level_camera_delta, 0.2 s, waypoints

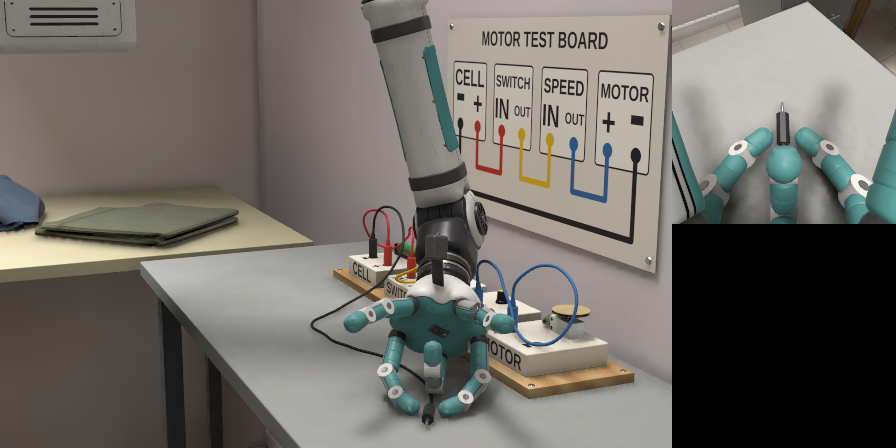R 90 367 944, -17 54 -82, -49 68 55, 92, tips 0 -124 124, 111 -36 129, 11 15 147, 12 -17 93, -17 -6 146. Base. Camera 383, 0 20 98, 100 1 0

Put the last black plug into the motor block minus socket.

R500504500499501501502t500499500i500500500m498505501r500500500l495503503 B500499500
